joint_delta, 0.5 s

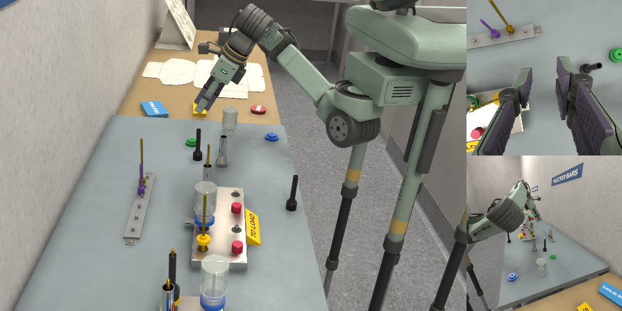R joints 71 109 -52 123 100 -105 -99, 633 -59 225, 42 -18 -89, -41 -91 -1, 27. Torso joints 607. Base. Camera 883 1099 715, -25 -85 -47, -97 24 7

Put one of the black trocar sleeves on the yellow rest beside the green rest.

R659479448533458559460500 T499 B500500500
